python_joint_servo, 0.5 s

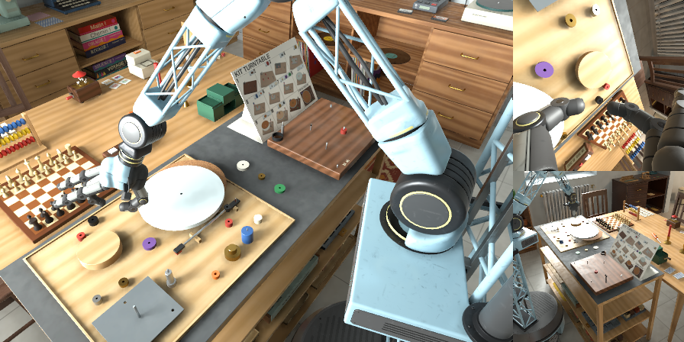R joints 14 39 21 107 8 10 -40, 821 96 987, 44 25 -86, 72 48 50, 35, tips 0 -34 160, 30 124 157, 0 24 159, -30 124 158. Torso joints 558. Base. Camera 223 590 1709, 25 -70 -67, -95 -32 -1
arm.servo_j([0.241, 0.673, 0.371, 1.869, 0.135, 0.167, -0.704])
arm.gripper.move(0.035)
arm.move_thumb(0.000, -0.034, 0.160)
arm.move_index(0.030, 0.124, 0.157)
arm.move_middle(0.000, 0.024, 0.159)
arm.move_ring(-0.030, 0.124, 0.158)
torso.move(0.558)
base.move(0.000, 0.000, 0.000)

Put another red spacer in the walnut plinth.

arm.servo_j([0.052, 0.895, 0.237, 1.361, -0.064, 0.742, -0.767])
arm.gripper.move(0.031)
arm.move_thumb(0.000, -0.028, 0.158)
arm.move_index(0.030, 0.125, 0.158)
arm.move_middle(0.000, 0.026, 0.161)
arm.move_ring(-0.030, 0.125, 0.157)
